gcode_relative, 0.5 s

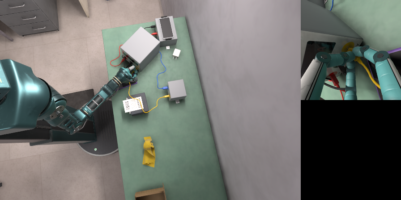R 401 252 52, 61 46 -65, -53 -37 -76, 1, tips 0 0 145, 11 6 152, -11 6 152. Base. Camera 419 -197 1253, 4 19 -98, 98 -19 0

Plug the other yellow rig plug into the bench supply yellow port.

G91 G1 X-0.2 Y1.0 Z1.2 A0.0 B0.0 C0.0 S26.7
M100 (thumb) 0.0 2.8 -2.5
M100 (index) -4.1 -2.1 -5.2
M100 (middle) 4.1 -2.0 -5.1
